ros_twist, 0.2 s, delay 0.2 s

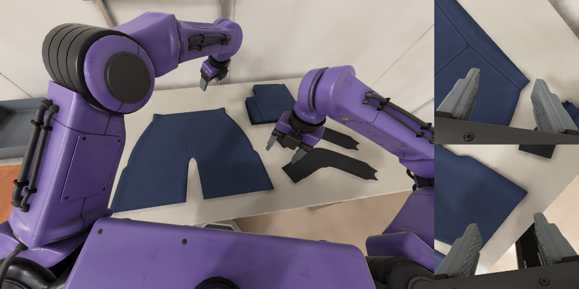R 355 -165 1036, -3 1 -100, -50 -87 1, 67. L 654 89 1047, 34 29 -90, 77 -63 9, 66. Base. Head 6 57. Camera 119 6 1416, 54 5 -84, 10 -100 0

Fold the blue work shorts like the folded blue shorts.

right_twist: {linear: {x: -0.003, y: -0.014, z: -0.057}, angular: {x: 0.03, y: 0.02, z: 0.49}}
right_gripper: {position: 0.064}
left_twist: {linear: {x: 0.051, y: -0.054, z: -0.063}, angular: {x: 0.13, y: -0.09, z: -0.43}}
left_gripper: {position: 0.063}
cmd_vel: {linear: {x: 0.000, y: 0.000}, angular: {z: 0.00}}
head: {pan: 0.00, tilt: 0.00}
